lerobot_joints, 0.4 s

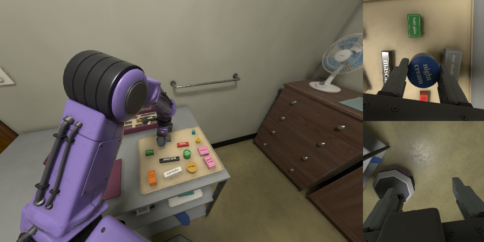R joints 153 -1 -41 78 48 -98 -10, 486 -471 303, 0 0 -100, 0 -100 0, 94. L joints 147 -9 -10 103 17 -57 -56, 487 311 97, -8 19 -98, 91 41 1, 49. Torso joints 651. Base. Camera 128 33 597, 70 31 -64, 40 -92 0
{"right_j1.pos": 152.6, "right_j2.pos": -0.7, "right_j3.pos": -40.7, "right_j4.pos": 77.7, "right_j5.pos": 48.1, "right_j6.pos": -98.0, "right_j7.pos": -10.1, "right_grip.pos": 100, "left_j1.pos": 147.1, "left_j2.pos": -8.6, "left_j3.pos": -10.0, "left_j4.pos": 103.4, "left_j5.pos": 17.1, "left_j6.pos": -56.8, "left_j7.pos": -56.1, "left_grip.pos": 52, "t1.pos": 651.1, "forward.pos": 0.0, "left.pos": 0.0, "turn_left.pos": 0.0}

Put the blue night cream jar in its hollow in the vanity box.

{"right_j1.pos": 152.6, "right_j2.pos": -0.7, "right_j3.pos": -40.8, "right_j4.pos": 77.8, "right_j5.pos": 48.1, "right_j6.pos": -97.9, "right_j7.pos": -10.1, "right_grip.pos": 100, "left_j1.pos": 152.3, "left_j2.pos": 2.0, "left_j3.pos": -20.7, "left_j4.pos": 108.6, "left_j5.pos": 8.2, "left_j6.pos": -52.9, "left_j7.pos": -69.1, "left_grip.pos": 47, "t1.pos": 651.1, "forward.pos": 0.0, "left.pos": 0.0, "turn_left.pos": 0.0}
